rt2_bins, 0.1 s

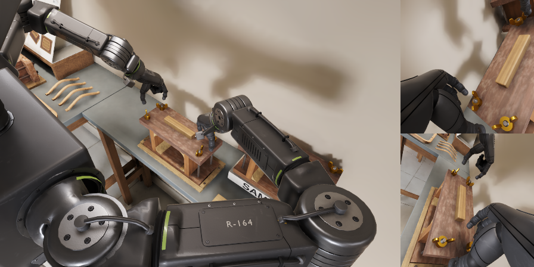R 450 -70 194, -1 -2 -100, 37 93 -3, 37, tips 13 5 105, 12 74 105, 5 36 62, -8 34 55, -18 33 50. L 461 170 194, -6 4 -100, -93 35 7, 36, tips 12 -6 104, 12 -73 105, 6 -36 62, -8 -33 56, -18 -33 50. Base. Camera 66 -385 761, 51 44 -74, 68 -73 3

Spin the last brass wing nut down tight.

0 132 126 126 141 122 128 136 128 128 128 128 128 128 128 128 128 128 128 128 128 128 128 122 129 127 124 123 103 140 128 128 128 128 128 128 128 128 128 128 128 128 128 128 128 128 128 128
